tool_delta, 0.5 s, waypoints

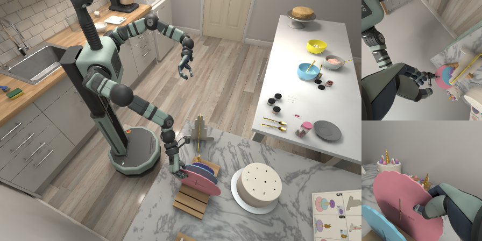R -4 833 329, 59 76 -27, -34 -7 -94, 0, tips 13 32 104, 18 43 106, 5 43 104, -11 40 103. L 23 667 846, 48 38 -79, 88 -19 44, 19, tips 13 -23 105, 18 -55 105, 4 -55 105, -11 -56 102. Base. Camera 1024, -3 79 62, 100 3 0

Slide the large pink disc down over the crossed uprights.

R559506428t503530483i498479489m500494497r501496497 L500500499500500500501t500500500i500500500m500500500r500499500 B500500500
